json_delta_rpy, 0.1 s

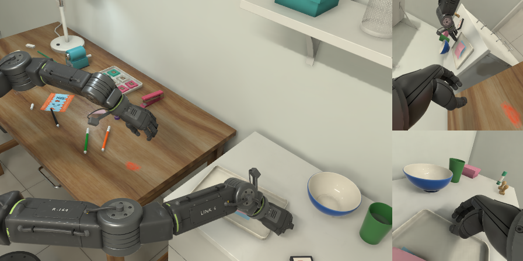R 647 -638 68, 46 10 -88, 26 -97 3, 14, tips 12 26 104, 20 53 105, 5 52 106, -8 34 56, -18 33 50. L 538 -201 165, 34 10 -94, -38 93 -4, 25, tips 12 -21 104, 18 -58 106, 4 -58 105, -11 -58 102, -23 -60 92. Camera -10 -873 919, 58 50 -64, 68 -73 6

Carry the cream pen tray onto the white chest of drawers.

{"right": {"grip": 0.16}, "left": {"grip": 0.31}}
